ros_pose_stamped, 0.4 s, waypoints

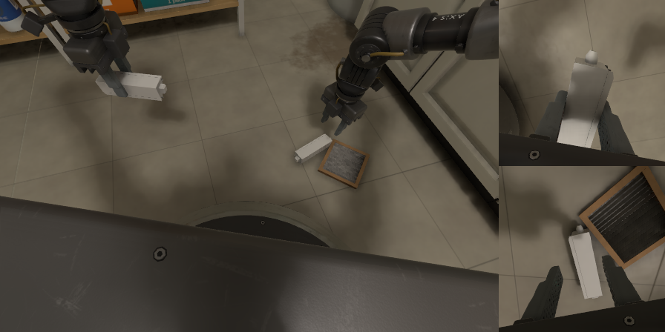R 575 -172 120, 0 0 -100, -74 -67 0, 48. L 450 331 327, 0 -1 -100, 100 0 0, 36. Base. Head 9 63. Camera 113 10 688, 45 7 -89, 15 -99 0
right_pose: {position: {x: 0.5748, y: -0.1722, z: 0.1196}, orientation: {x: 0.915, y: -0.404, z: -0.001, w: 0.001}}
right_gripper: {position: 0.0485}
left_pose: {position: {x: 0.4502, y: 0.3307, z: 0.3268}, orientation: {x: 0.707, y: 0.707, z: -0.001, w: 0.002}}
left_gripper: {position: 0.0355}
base: {forward: 0.0000, left: 0.0000, turn_left: 0.000}
head: {pan: 0.152, tilt: 1.099}

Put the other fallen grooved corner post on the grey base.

right_pose: {position: {x: 0.5517, y: -0.1462, z: 0.0505}, orientation: {x: 0.913, y: -0.408, z: 0.002, w: -0.001}}
right_gripper: {position: 0.0465}
left_pose: {position: {x: 0.4502, y: 0.3307, z: 0.3270}, orientation: {x: 0.707, y: 0.707, z: -0.001, w: 0.002}}
left_gripper: {position: 0.0239}
head: {pan: 0.154, tilt: 1.098}
